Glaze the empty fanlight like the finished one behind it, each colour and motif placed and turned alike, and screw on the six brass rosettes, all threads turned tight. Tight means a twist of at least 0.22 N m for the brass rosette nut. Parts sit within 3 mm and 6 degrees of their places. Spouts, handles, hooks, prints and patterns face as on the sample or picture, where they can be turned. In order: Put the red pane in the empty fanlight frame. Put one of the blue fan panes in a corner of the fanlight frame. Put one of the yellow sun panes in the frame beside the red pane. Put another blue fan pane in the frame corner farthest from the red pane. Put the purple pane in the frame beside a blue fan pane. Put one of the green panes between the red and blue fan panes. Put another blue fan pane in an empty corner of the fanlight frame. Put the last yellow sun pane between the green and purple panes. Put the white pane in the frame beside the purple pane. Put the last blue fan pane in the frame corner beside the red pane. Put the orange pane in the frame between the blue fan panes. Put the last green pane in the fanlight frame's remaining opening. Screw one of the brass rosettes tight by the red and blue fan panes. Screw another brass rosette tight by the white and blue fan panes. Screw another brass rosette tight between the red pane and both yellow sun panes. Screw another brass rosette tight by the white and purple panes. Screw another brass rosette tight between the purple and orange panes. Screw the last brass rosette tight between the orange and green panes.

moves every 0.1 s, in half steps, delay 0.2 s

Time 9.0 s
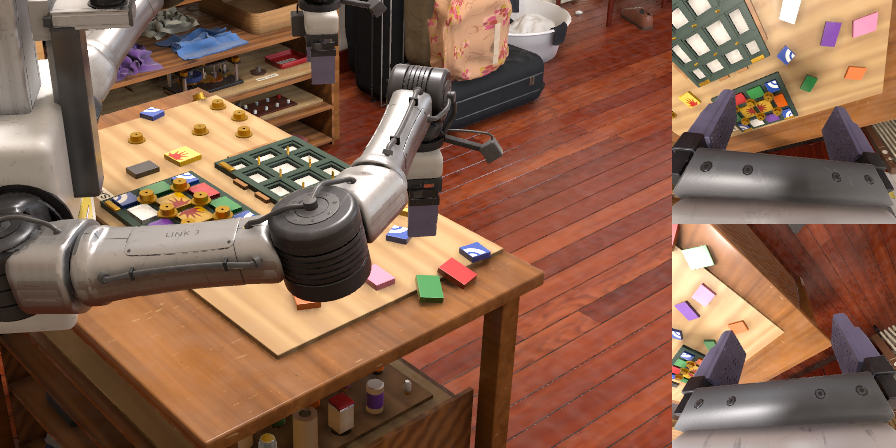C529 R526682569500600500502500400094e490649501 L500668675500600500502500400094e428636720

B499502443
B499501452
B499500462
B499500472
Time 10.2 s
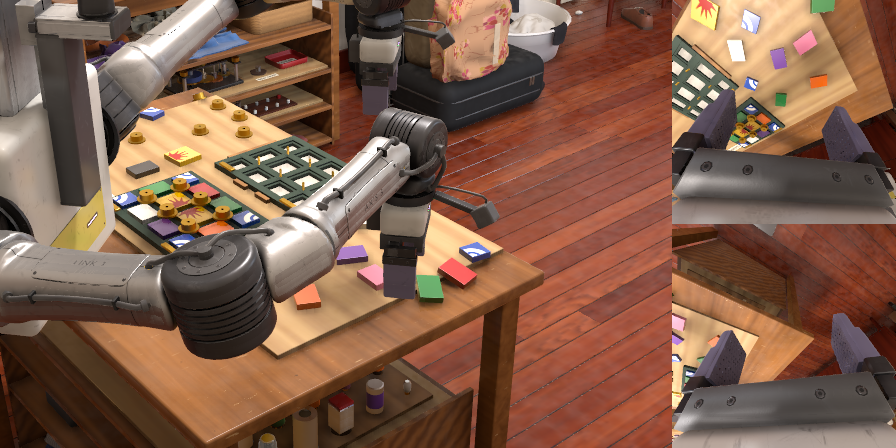C529 R520682543500600500482500402094e469649480 L516668652500600500482500402094e458636708

R477484475 L522538490504510502460
R461470454 L540566484506516506460
R449462440 L554586477508522509460
R442456432 L563600476509526511466e562514448
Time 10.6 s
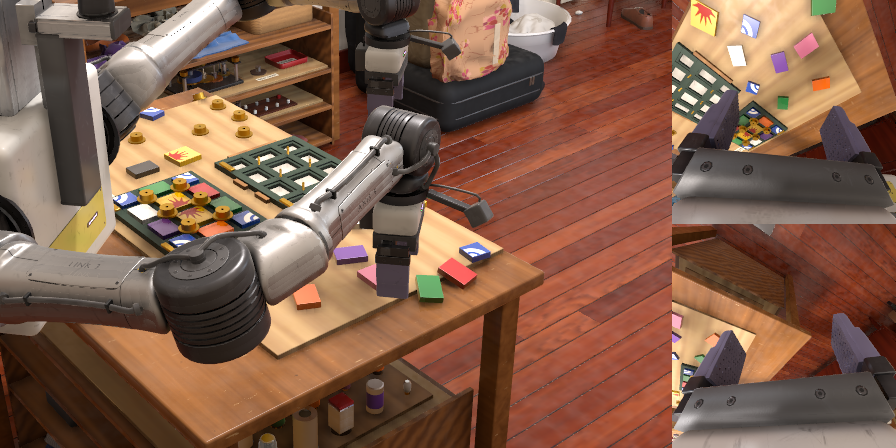C529 R516679538500600500482500402094e466647475 L520676650498600502476502403080e463638705

R440456432e445478433 L566604474508528509500e565518442
R438456433e437460436 L566606474508528509500e566526436
R437456431e432460439 L566608474508528512500e567536431
R440456432e436474444 L566608474508528512500e566542422
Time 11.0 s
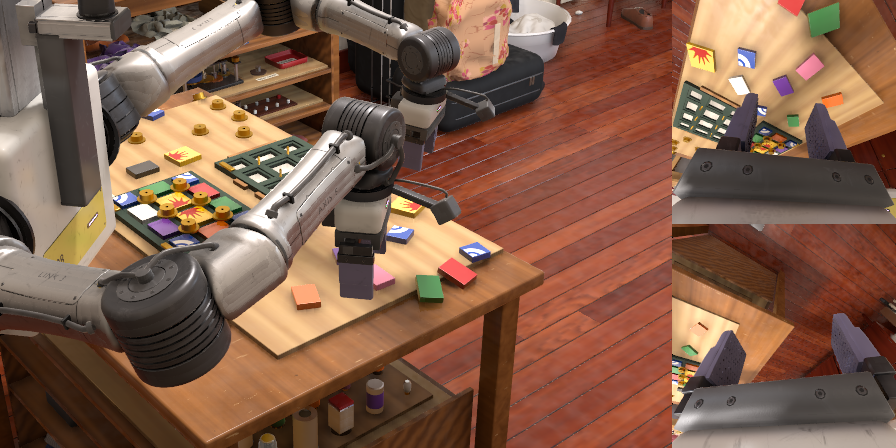C529 R504670524501600500482500402094e455642461 L534697645491599510457505410046e476642694

R445460436e437478450 L565606475508528512500e561550418
R454468451e443472463 L560604478506524510500e555556419
R468478466e458478475 L552602481504520509500e545560426
R485490484 L533584488503512505500
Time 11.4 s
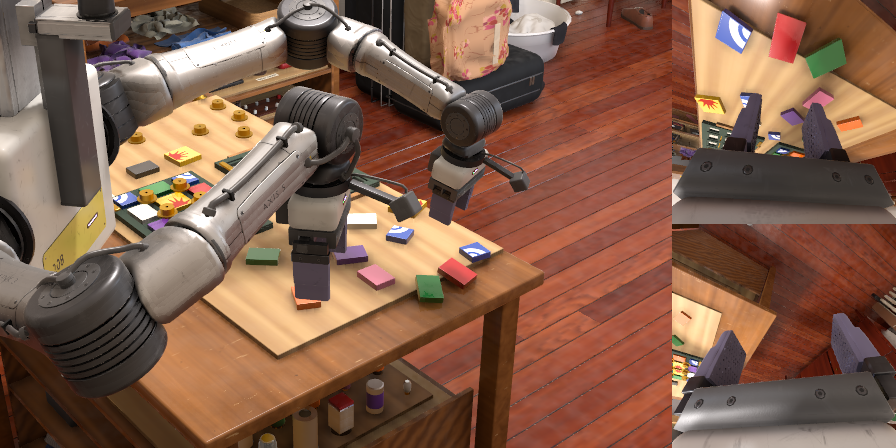C529 R492661511501600500482500402094e442636450 L547719640484597517441504420046e489652677

R494496494 L514558496501506502500
L504528502
R501500502 L501510502
hold
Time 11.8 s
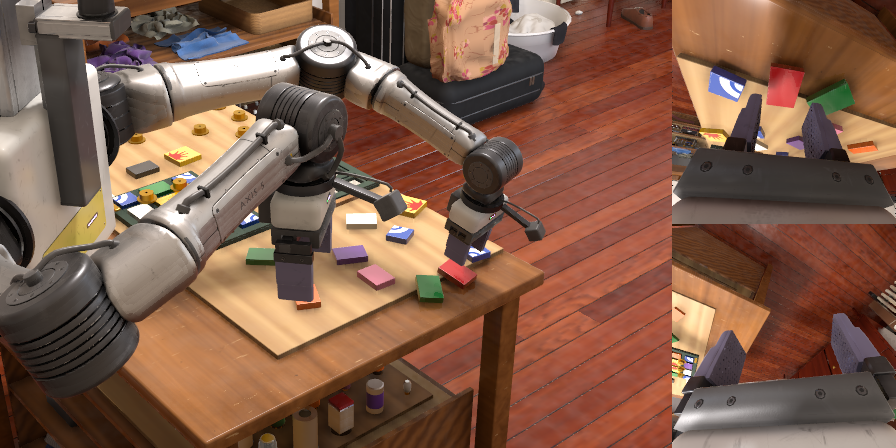C529 R490660509500600500482500402094e439635448 L551732639482597519436503423046e493660670

hold
hold
hold
L496516505502500499500
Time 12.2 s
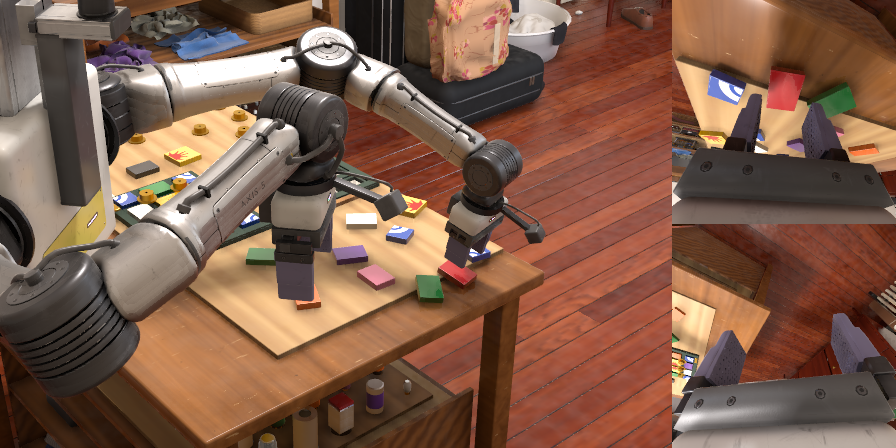C529 R490660509500600500482500402094e439635449 L552733639483597519436503423046e494660670

L493534507503500498500
L489544509503500498500
L491540508503500498485
L494530506
L498520504
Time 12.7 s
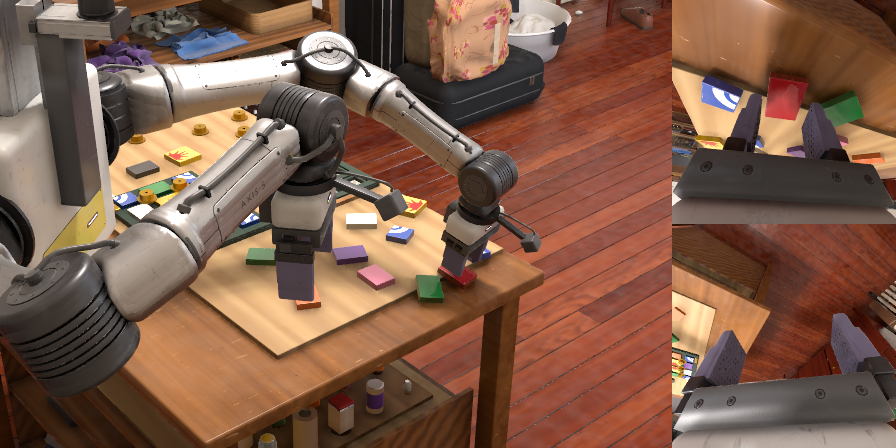C529 R490660509500600500482500402094e439635449 L550739640484597520436505424046e493664671

L499510503
hold
hold
hold
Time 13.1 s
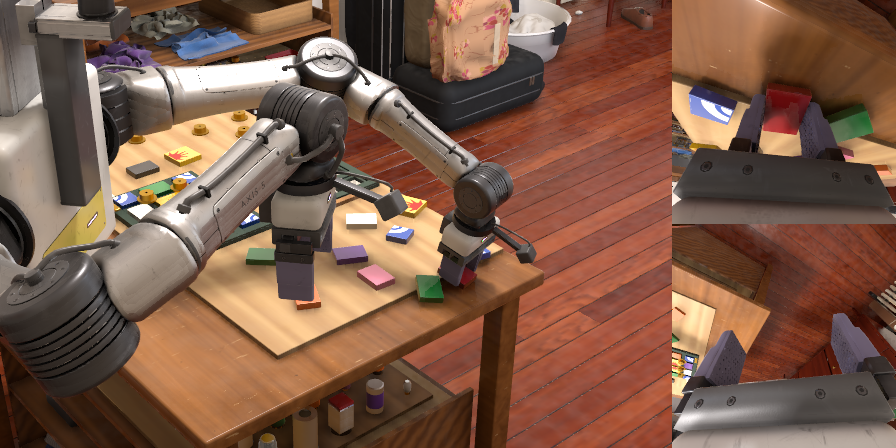C529 R490660509500600500482500402094e439635449 L549743641484596521436506424039e493665671

hold
Re500500500 L500486500e498486501
L498466504e495476510
L490436518499500498500e486456530
L480424539497502499500
L461444573494504499500
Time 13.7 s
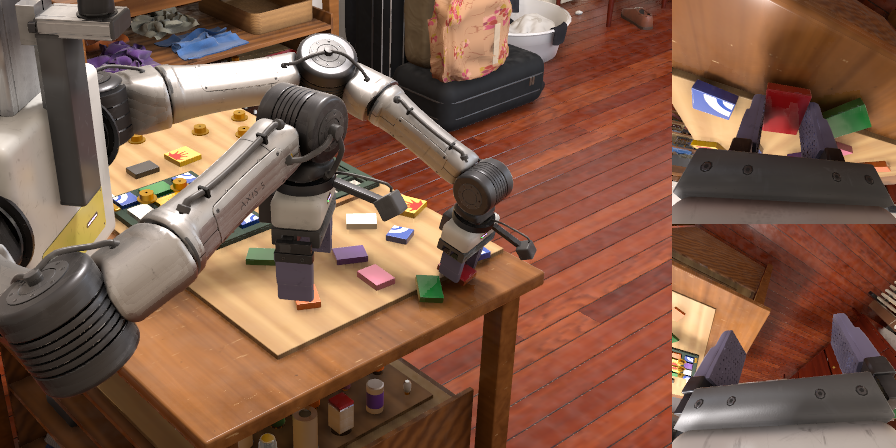C529 R490660508500600500482500402094e439635449 L549736642485597521436506424039e492660674

L443476601494504499500
L433498614493504497500
L434502611493506497500
L436500612493506497500e411504595
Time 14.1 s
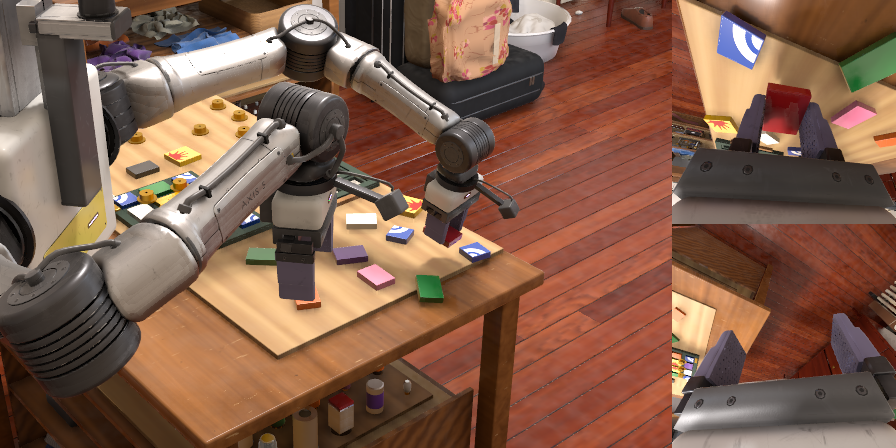C529 R490660509500600500482500402094e439635449 L540729658487597518434505425039e479656694

L436500612493506497500e404512588
L435500613493506497500e395524584
L433502614493506497500
L435500613493506497500
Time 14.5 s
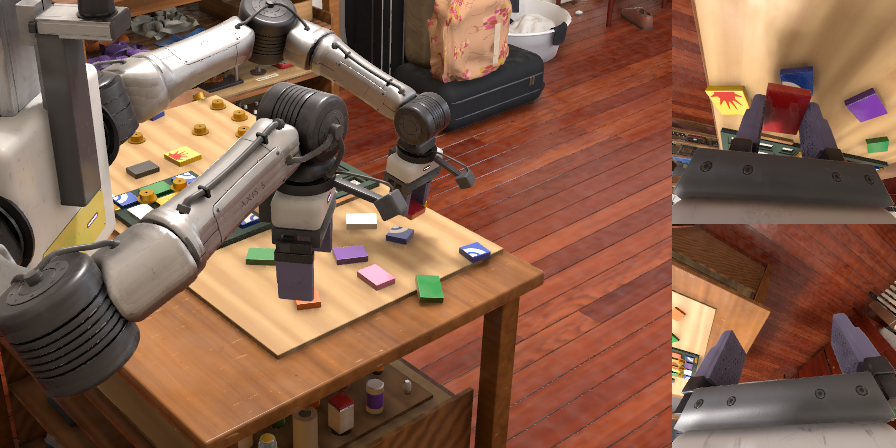C529 R490660509500600500482500402094e439636449 L526729681490599513431503428039e459659713

L436500612493504497500
L438500611495504496500
L436500612495506496500
L435500613495506496500
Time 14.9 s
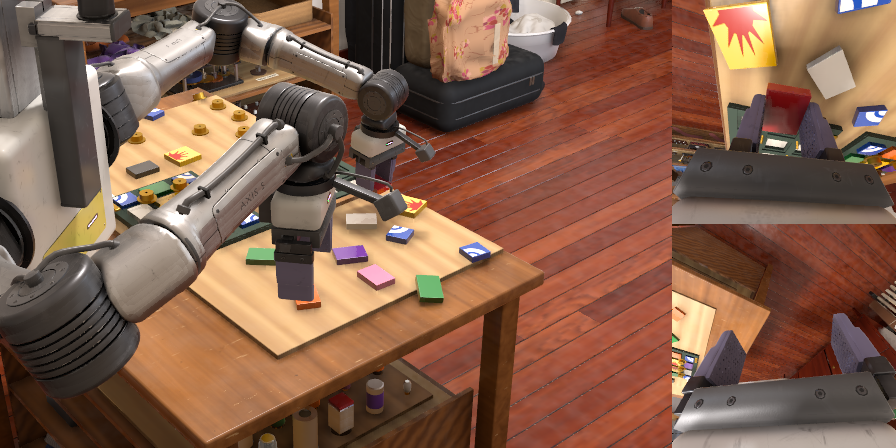C529 R490660509500600500482500402094e439636449 L512729704493599508428501430039e436665724

L435500613495506496500
L436500612493506497500
L436500612493506497500
L439502608494504494500
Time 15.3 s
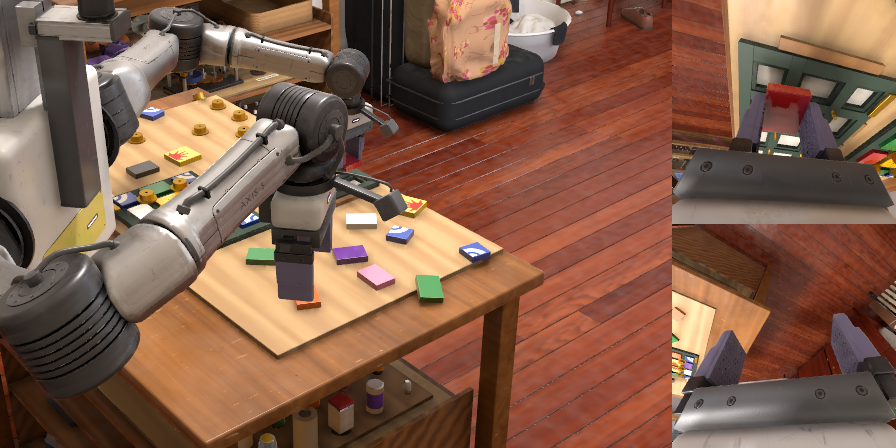C529 R490660509500600500482500402094e439636449 L498729728497600505425501434039e417671728

L443508601495504496500e451516501
L461522568e473516498
L482532535499502498500e490506499
L495526510e497504499
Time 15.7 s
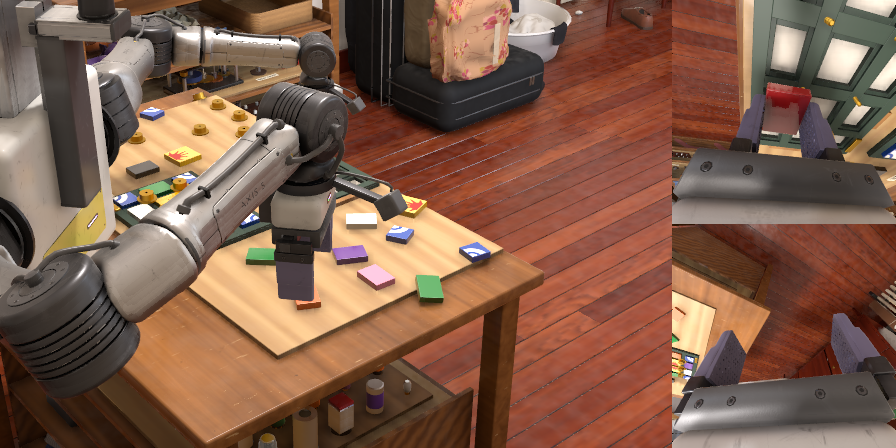C529 R490660509500600500482500402094e439635449 L485730749499600500423500436039e407674729

Le500502500
hold
hold
L503510501
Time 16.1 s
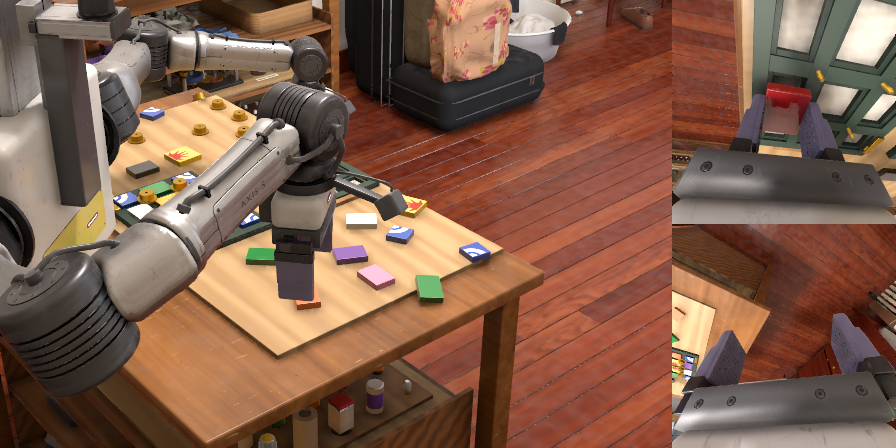C529 R490660509500600500482500402094e439635449 L484735752500600500423500437039e407674728

L504522500
L502524499
L502518499
L500514500
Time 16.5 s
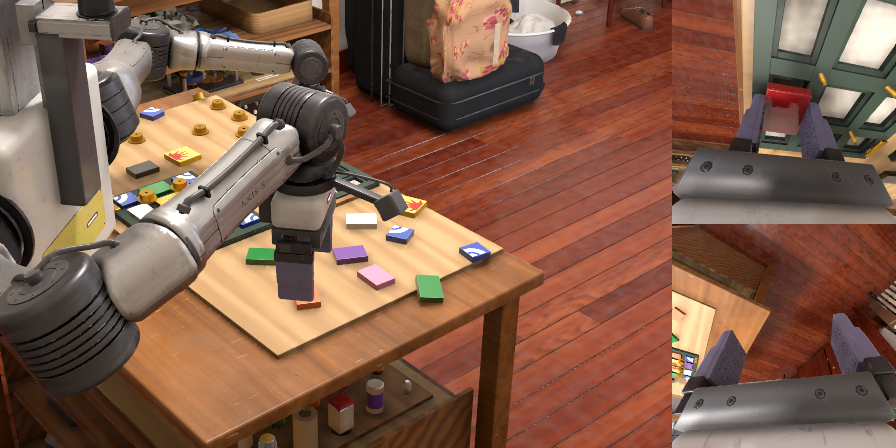C529 R490660509500600500482500402094e439635449 L484737752500600500423500437039e408674728

L500512500500500500510
L500506500500500500507
hold
hold
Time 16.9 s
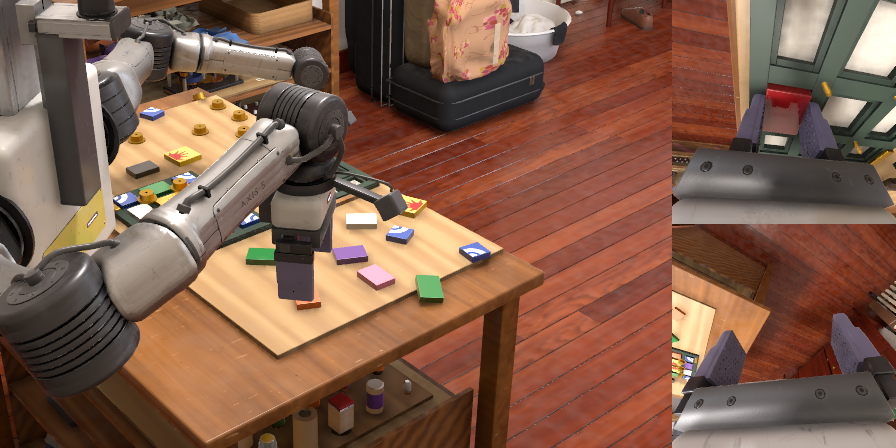C529 R490660509500600500482500402094e439635449 L484740752500600500423500436039e409674728

hold
hold
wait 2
L500480500
L504460495500500500510
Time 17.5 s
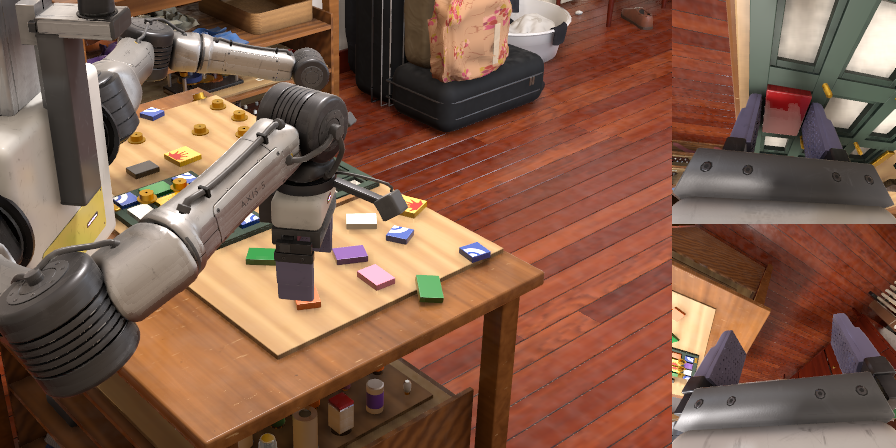C529 R490660509500600500482500402094e439635449 L484740752500600500423500437046e409674728

L522446472500502500500
L544448443500504500500
L566466417500504500500
L575488402500504500500
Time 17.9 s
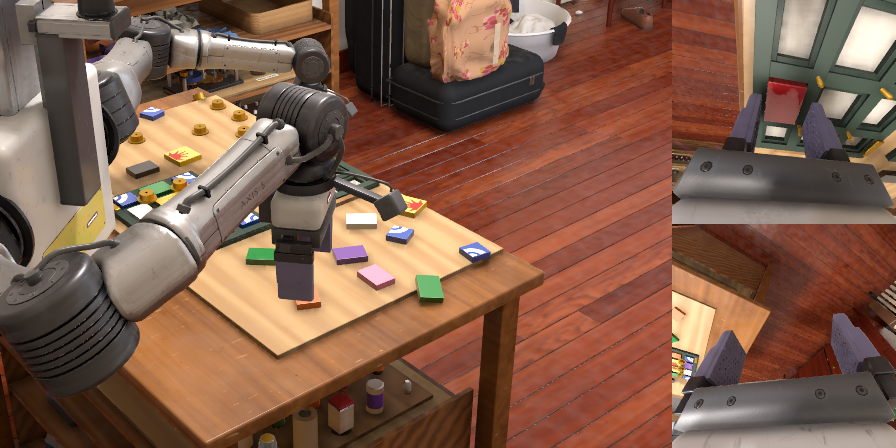C529 R490660509500600500482500402094e439635449 L487732748500600500422500437049e410673729

L580498394500506500500
L581500396500506500500
L579500397
L579500397498504501500
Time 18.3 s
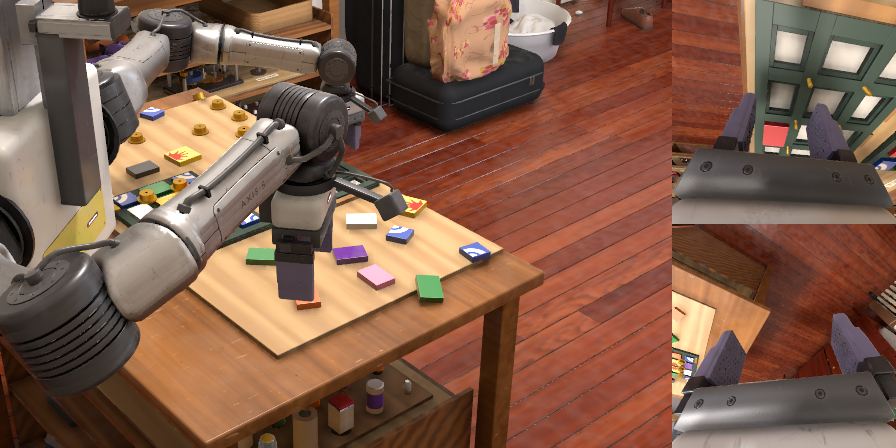C529 R490660509500600500482500402094e439635449 L503729728500600500420501440056e425668727

L579500397500506500500
Re501500502 L581500396500506500500e598472461
L579500397500506500500e596470453
L580496399e596476446
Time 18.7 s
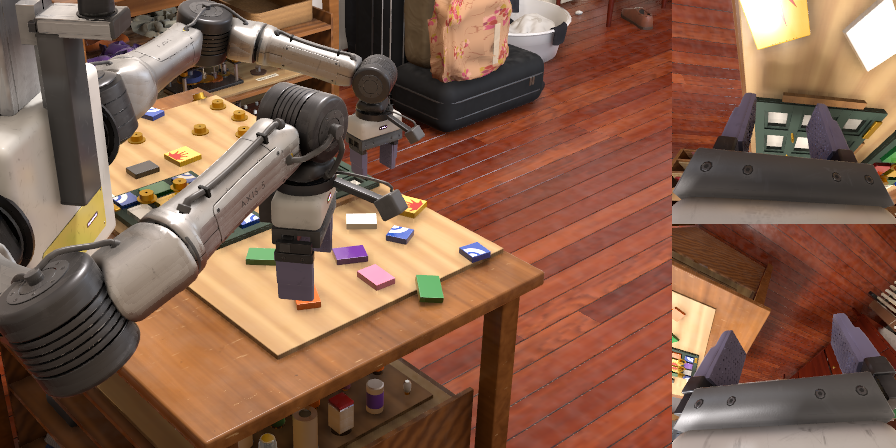C529 R490660509500600500482500402094e439635449 L522729704499600500418500443056e445663721

L579500397499504498500e598484437
L581500396499506498500e595488430
L579500397500506500500e591492423
L577500398500504500500e585496417
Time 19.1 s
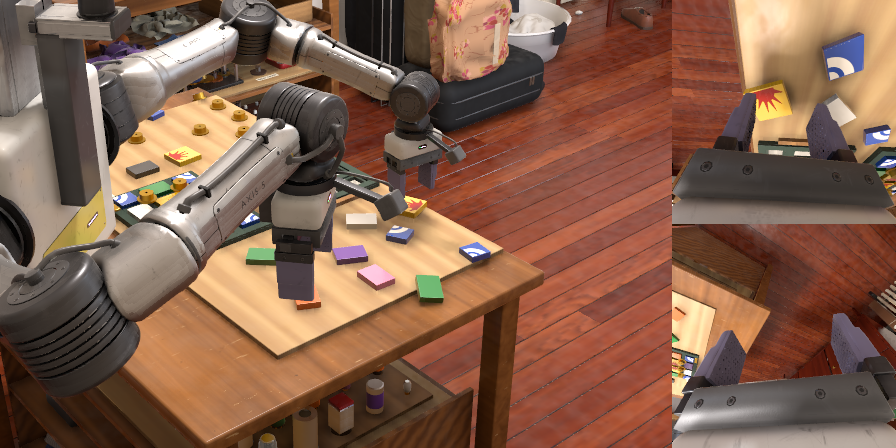C529 R490660509500600500482500402094e439635449 L539729683500600500416500446056e465659708

L576500399499504498500
L571504407499506498500
L551514434
L528524463500502500500
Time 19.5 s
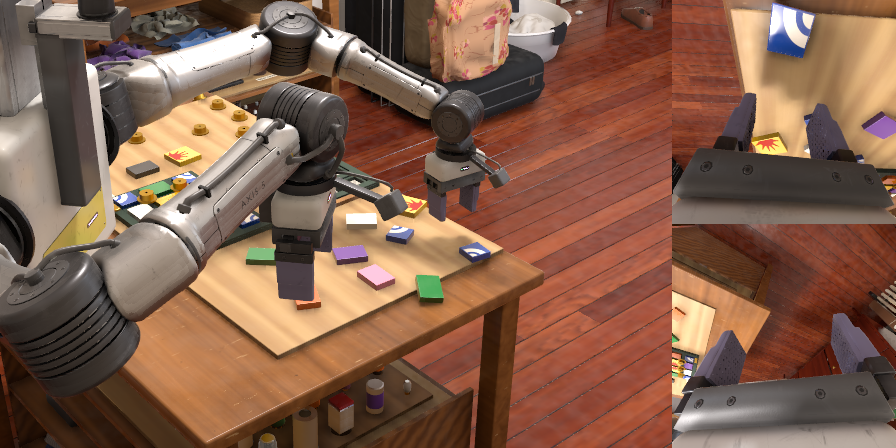C529 R490660509500600500482500402094e439635449 L555729662500600500414500449056e482659690

L510520486
hold
hold
hold
